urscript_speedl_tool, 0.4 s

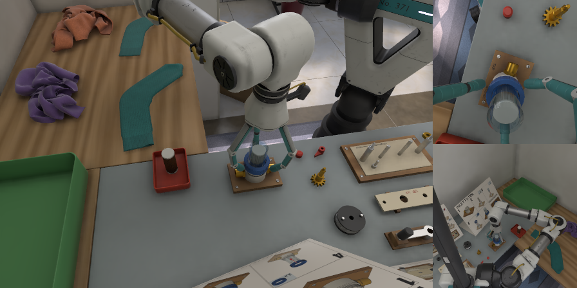R 87 521 352, 0 100 0, -3 0 -100, 67, tips 0 -40 199, 34 20 199, -34 20 199. Camera 593, -1 80 61, 100 1 0

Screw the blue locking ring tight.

speedl(in_tool([0.000, 0.000, 0.003, 0.00, 0.00, 0.00]), a=5)
rq_move(158)
set_thumb([0.000, 0.000, 0.000])
set_index([0.000, 0.000, 0.000])
set_middle([0.000, 0.000, 0.000])
